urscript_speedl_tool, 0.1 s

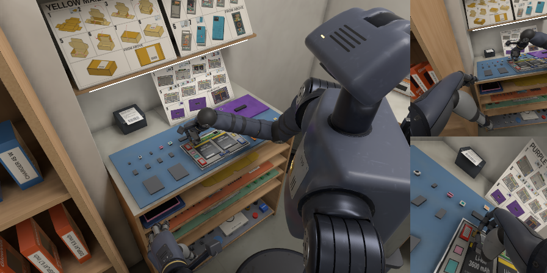R -83 784 863, 0 100 1, -54 -1 84, 3, tips 18 34 106, 18 58 108, 6 45 62, -10 43 56, -22 42 51. L -93 672 354, 16 83 53, 71 27 -64, 96, tips 15 12 123, 21 -106 124, 4 -106 125, -13 -107 122, -28 -104 102. Camera 817, -2 66 75, 100 4 0

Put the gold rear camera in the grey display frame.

speedl(in_tool([0.000, 0.001, 0.041, 0.00, 0.00, 0.00]), a=5) # right
rq_move(253) # right
set_thumb([0.000, 0.000, 0.000]) # right
set_index([0.000, 0.000, 0.000]) # right
set_middle([0.000, 0.000, 0.000]) # right
set_ring([0.000, 0.000, 0.000]) # right
set_little([0.000, 0.000, 0.000]) # right
speedl(in_tool([0.000, 0.000, 0.000, 0.00, 0.00, 0.00]), a=5) # left
rq_move(0) # left
set_thumb([0.000, 0.000, 0.000]) # left
set_index([0.000, 0.000, 0.000]) # left
set_middle([0.000, 0.000, 0.000]) # left
set_ring([0.000, 0.000, 0.000]) # left
set_little([0.000, 0.000, 0.000]) # left
